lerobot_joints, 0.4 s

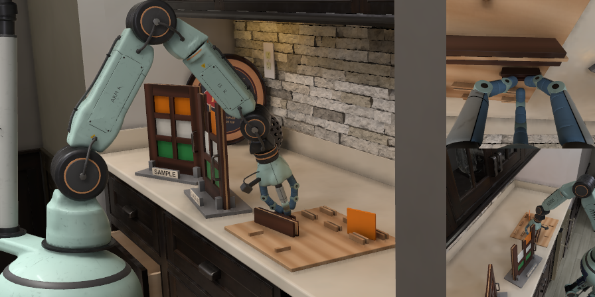R joints 32 19 118 29 20 -102, 429 -242 43, 33 -8 -94, 68 72 17, 16, tips 0 -15 146, 13 9 146, -15 8 147. Torso joints 283. Base. Camera -1045 -1320 615, 74 64 -22, 65 -76 -5
{"j1.pos": 31.6, "j2.pos": 19.4, "j3.pos": 117.9, "j4.pos": 28.9, "j5.pos": 19.7, "j6.pos": -101.8, "grip.pos": 11, "thumb_x.pos": 0.0, "thumb_y.pos": -14.7, "thumb_z.pos": 145.7, "index_x.pos": 13.0, "index_y.pos": 8.7, "index_z.pos": 146.1, "middle_x.pos": -14.7, "middle_y.pos": 8.5, "middle_z.pos": 146.8, "t1.pos": 282.6, "forward.pos": 0.0, "left.pos": 0.0, "turn_left.pos": 0.0}

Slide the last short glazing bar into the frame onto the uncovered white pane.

{"j1.pos": 33.6, "j2.pos": 21.9, "j3.pos": 113.9, "j4.pos": 28.7, "j5.pos": 21.6, "j6.pos": -103.2, "grip.pos": 14, "thumb_x.pos": 0.0, "thumb_y.pos": -19.4, "thumb_z.pos": 147.7, "index_x.pos": 16.0, "index_y.pos": 8.6, "index_z.pos": 147.1, "middle_x.pos": -14.7, "middle_y.pos": 8.4, "middle_z.pos": 146.8, "t1.pos": 282.4, "forward.pos": 0.1, "left.pos": -0.2, "turn_left.pos": 0.0}
